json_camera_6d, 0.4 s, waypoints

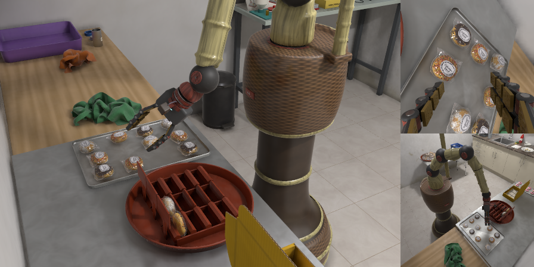R -175 6 1270, -67 57 48, -63 -77 3, 76. Base. Camera 778, -1 -85 -53
{"arm": {"position": [-0.175, 0.006, 1.270], "rotation": [-0.390, 0.283, -0.876, -0.632, -0.774, 0.031], "gripper": 0.076}, "base": [0.000, 0.000, 0.000]}

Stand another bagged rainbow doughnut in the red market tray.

{"arm": {"position": [-0.230, -0.019, 1.336], "rotation": [-0.803, -0.316, -0.505, 0.005, -0.851, 0.525], "gripper": 0.076}, "base": [0.000, 0.000, 0.000]}
